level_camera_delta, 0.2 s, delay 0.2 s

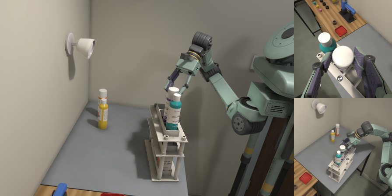R 163 419 985, -41 76 -51, -78 -1 62, 51. Base. Camera 800, 5 43 90, 99 -11 0

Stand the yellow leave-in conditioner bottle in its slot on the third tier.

R504500507500500500506 B500500500
